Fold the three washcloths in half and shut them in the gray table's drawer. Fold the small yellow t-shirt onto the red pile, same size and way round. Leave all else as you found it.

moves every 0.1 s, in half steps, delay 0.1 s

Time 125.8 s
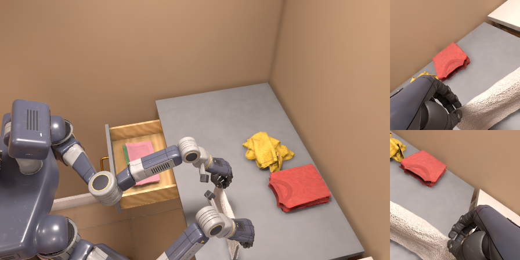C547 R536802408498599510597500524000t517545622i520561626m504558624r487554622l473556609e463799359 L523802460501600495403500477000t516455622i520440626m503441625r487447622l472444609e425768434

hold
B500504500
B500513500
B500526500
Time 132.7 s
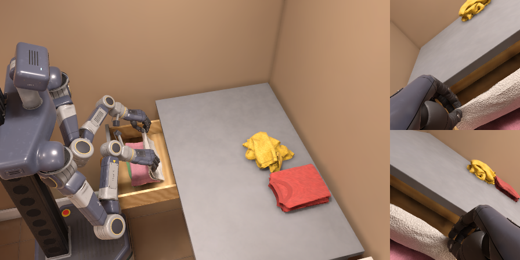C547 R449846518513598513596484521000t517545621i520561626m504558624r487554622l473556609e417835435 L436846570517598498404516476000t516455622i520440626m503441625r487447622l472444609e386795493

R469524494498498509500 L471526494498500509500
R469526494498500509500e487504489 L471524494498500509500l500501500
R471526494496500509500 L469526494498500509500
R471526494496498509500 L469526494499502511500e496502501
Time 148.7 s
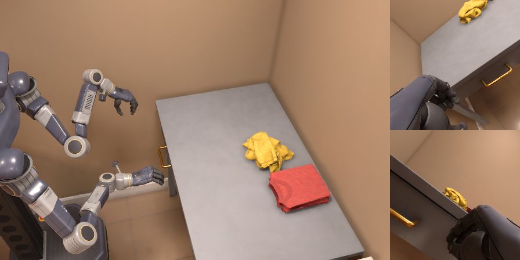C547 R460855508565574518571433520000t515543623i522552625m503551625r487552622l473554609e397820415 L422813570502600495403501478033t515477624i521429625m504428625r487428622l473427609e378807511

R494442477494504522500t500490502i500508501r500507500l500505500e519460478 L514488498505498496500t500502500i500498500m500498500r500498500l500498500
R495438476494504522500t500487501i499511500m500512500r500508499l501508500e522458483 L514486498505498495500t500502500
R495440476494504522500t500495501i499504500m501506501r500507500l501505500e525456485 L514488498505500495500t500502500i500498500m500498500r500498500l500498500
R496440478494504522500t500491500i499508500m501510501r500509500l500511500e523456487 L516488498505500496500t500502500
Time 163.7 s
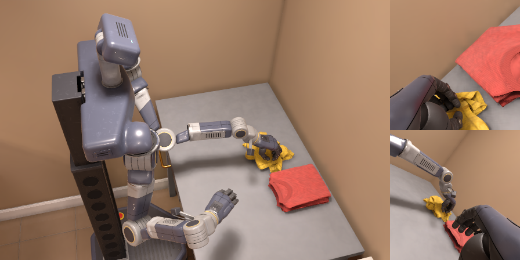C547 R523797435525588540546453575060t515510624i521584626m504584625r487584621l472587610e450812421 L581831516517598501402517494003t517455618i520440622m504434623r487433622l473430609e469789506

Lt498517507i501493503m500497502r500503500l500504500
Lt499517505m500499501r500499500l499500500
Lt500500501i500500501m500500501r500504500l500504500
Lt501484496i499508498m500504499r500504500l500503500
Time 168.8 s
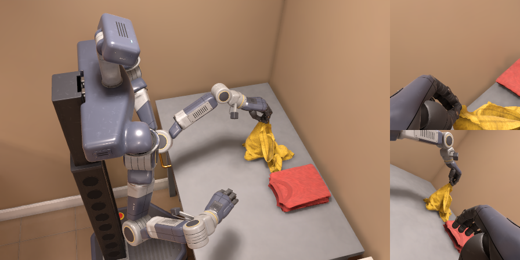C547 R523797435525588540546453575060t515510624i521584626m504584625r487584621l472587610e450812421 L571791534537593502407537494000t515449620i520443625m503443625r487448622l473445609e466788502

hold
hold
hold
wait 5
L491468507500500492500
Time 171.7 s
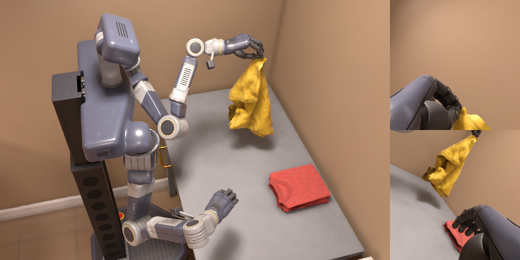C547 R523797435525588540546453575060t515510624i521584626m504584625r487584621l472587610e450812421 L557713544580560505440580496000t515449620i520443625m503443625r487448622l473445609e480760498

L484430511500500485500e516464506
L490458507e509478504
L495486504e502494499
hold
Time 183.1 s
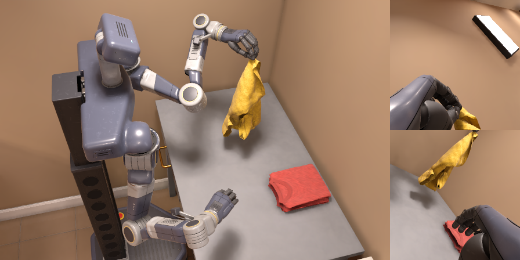C547 R522797434524588540546453575060t515510624i521584626m504584625r487584621l472587610e448812419 L550717542562562451452579538000t515448620i520443625m503443625r487448622l473445609e495743515

B462481500
B453477500
B450475500
B452476500
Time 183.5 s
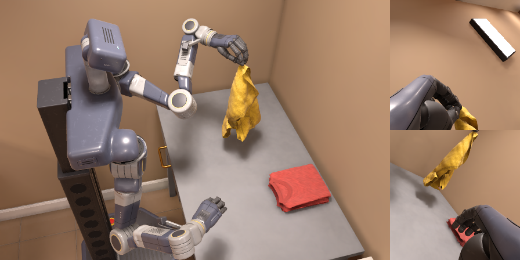C547 R506796422525588540546453575060t515510624i521584626m504584625r487584621l472587610e432812406 L534717529562561451452579538000t515448620i520443625m503443625r487448622l473445609e479743501

B458479500
B467484500
B480490501
hold
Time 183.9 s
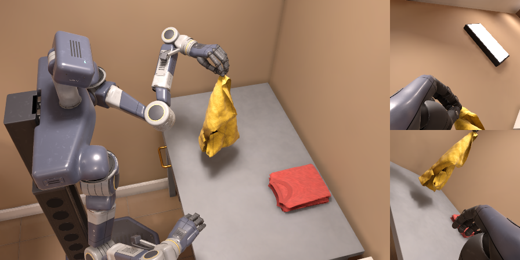C547 R492797409525588541546452575060t515510624i521584626m504584625r487584621l472587610e419812395 L520717516562562451452579539000t515448620i520443625m503443625r487448622l473445609e466743491

hold
hold
hold
hold
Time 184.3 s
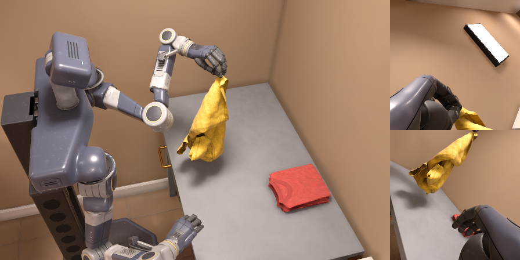C547 R493797410524588540546453575060t515510624i521584626m504584625r487584621l472587610e419812395 L521717518562562451451579538000t515448620i520443625m503443625r487448622l473445609e467743491

hold
L494496500
hold
hold
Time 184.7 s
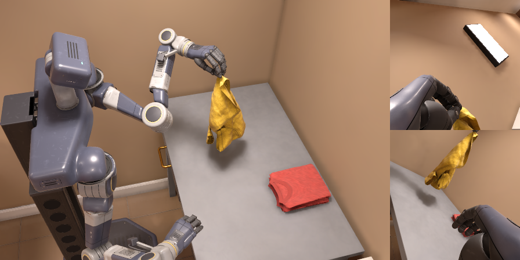C547 R492797409525588540546453575060t515510624i521584626m504584625r487584621l472587610e419812395 L520717516562562451452579538000t515448620i520443625m503443625r487448622l473445609e466743491

hold
hold
hold
hold
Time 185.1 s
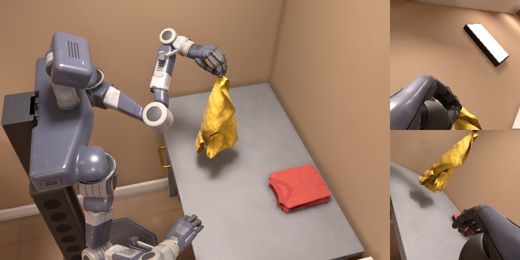C547 R492797409525588540546453575060t515510624i521584626m504584625r487584621l472587610e419812395 L520717517562562451452579538000t515448620i520443625m503443625r487448622l473445609e466743491

hold
hold
hold
hold
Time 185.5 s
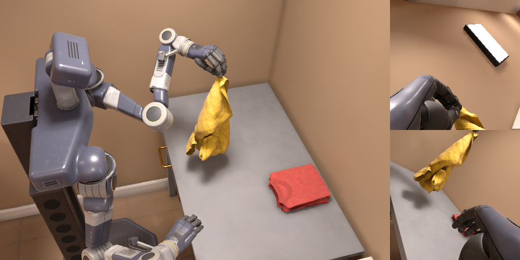C547 R492797409525588540546453575060t515510624i521584626m504584625r487584621l472587610e419812395 L520717517562562451452579538000t515448620i520443625m503443625r487448622l473445609e466743491

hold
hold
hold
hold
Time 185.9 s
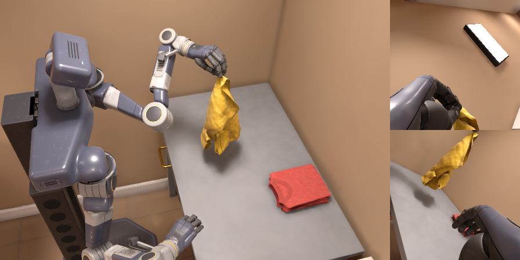C547 R492797409525588540546453575060t515510624i521584626m504584625r487584621l472587610e419812395 L520717517562562451452579538000t515448620i520443625m503443625r487448622l473445609e466743491

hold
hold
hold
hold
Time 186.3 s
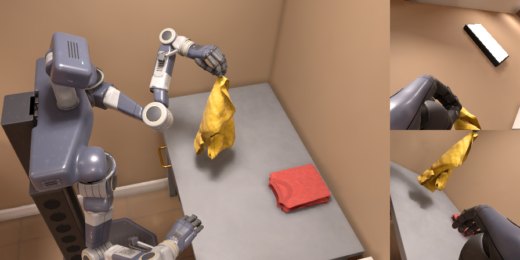C547 R492797409525588540546453575060t515510624i521584626m504584625r487584621l472587610e419812395 L520717517562562451452579538000t515448620i520443625m503443625r487448622l473445609e466743491

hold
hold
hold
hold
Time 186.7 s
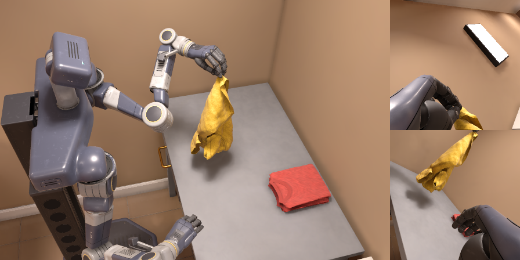C547 R492797409525588540546453575060t515510624i521584626m504584625r487584621l472587610e419812395 L520717517562562451452579538000t515448620i520443625m503443625r487448622l473445609e466743491

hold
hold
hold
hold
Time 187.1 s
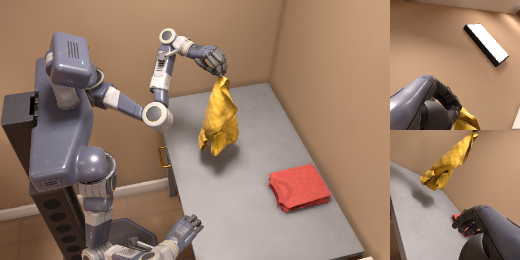C547 R492797409525588540546453575060t515510624i521584626m504584625r487584621l472587610e419812395 L520717517562562451452579538000t515448620i520443625m503443625r487448622l473445609e466743491

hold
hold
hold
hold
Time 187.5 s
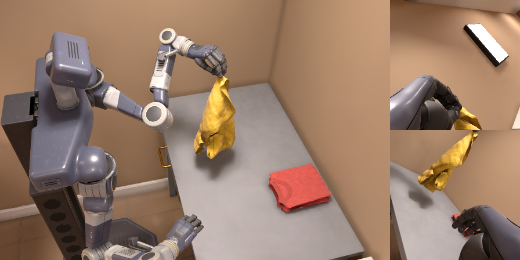C547 R492797409525588540546453575060t515510624i521584626m504584625r487584621l472587610e419812395 L520717517562562451452579538000t515448620i520443625m503443625r487448622l473445609e466743491

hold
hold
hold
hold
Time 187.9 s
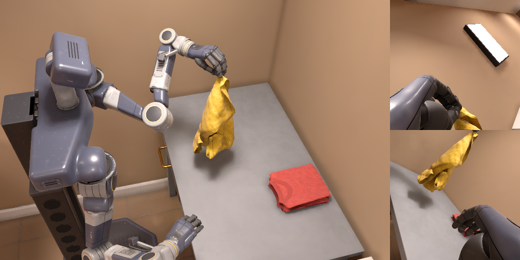C547 R492797409525588540546453575060t515510624i521584626m504584625r487584621l472587610e419812395 L520717517562562451452579538000t515448620i520443625m503443625r487448622l473445609e466743491

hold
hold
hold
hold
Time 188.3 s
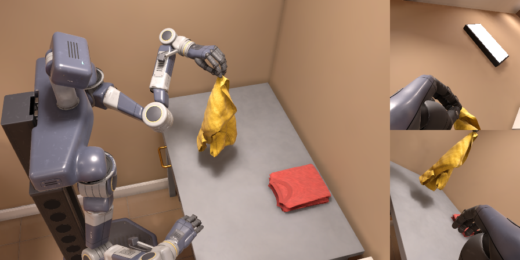C547 R492797409525588540546453575060t515510624i521584626m504584625r487584621l472587610e419812395 L520717517562562451452579538000t515448620i520443625m503443625r487448622l473445609e466743491

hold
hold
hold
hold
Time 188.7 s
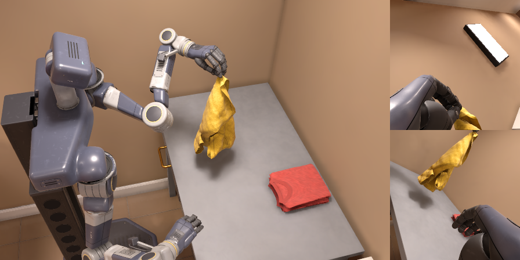C547 R492797409525588540546453575060t515510624i521584626m504584625r487584621l472587610e419812395 L520717517562562451452579538000t515448620i520443625m503443625r487448622l473445609e466743491

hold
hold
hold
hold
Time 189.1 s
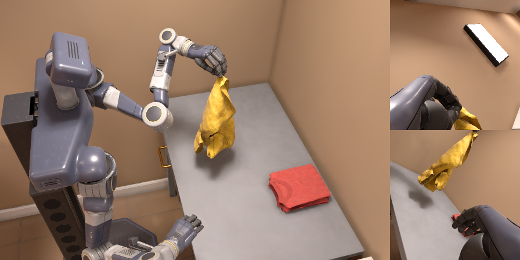C547 R492797409525588540546453575060t515510624i521584626m504584625r487584621l472587610e419812395 L520717517562562451452579538000t515448620i520443625m503443625r487448622l473445609e466743491

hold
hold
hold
L496502501
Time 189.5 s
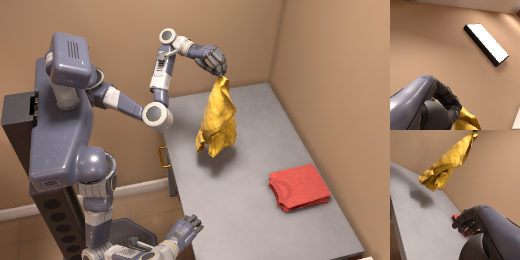C547 R492797409525588540546453575060t515510624i521584626m504584625r487584621l472587610e419812395 L520717517562562451452579538000t515448620i520443625m503443625r487448622l473445609e466743491

L499526502503502503500
L501550502507502509500
L503560503507502509500
L501562504507504509500
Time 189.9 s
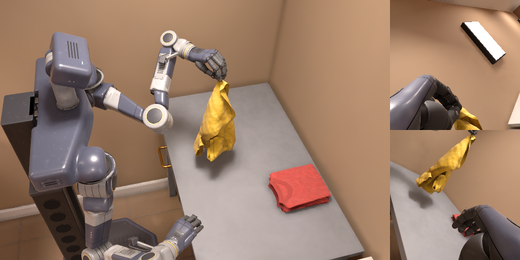C547 R492797409525588540546453575060t515510624i521584626m504584625r487584621l472587610e419812395 L520724517559566453449575541000t515448620i520443625m503443625r487448622l473445609e466749491

L502560506509504510500e499528504
L507554509509504510500
L511548516506502507500
L513542525504502505500
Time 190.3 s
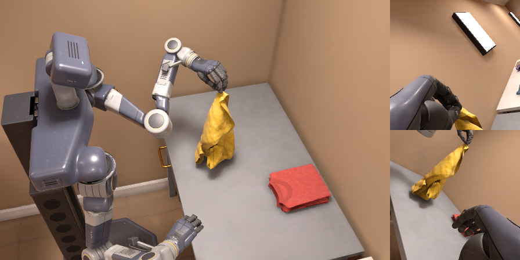C547 R492797409525588540546453575060t515510624i521584626m504584625r487584621l472587610e419812395 L522738518553572455445569547000t515448620i520443625m503443625r487448622l473445609e466755493

L517536531504502505500
L520532534504502505500
L522532535505500503500
L522534535505500503500
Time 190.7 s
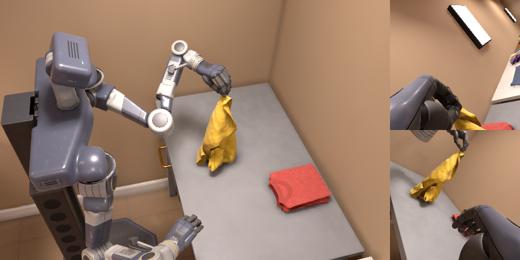C547 R492797409525588540546453575060t515510624i521584626m504584625r487584621l472587610e419812395 L526746525549575456443566550000t515448619i520443625m503443625r487448622l473445609e469758500

L522536535504500505500
L523538537504500505500e509506533
L525540539505500503500
L525540539505500505500
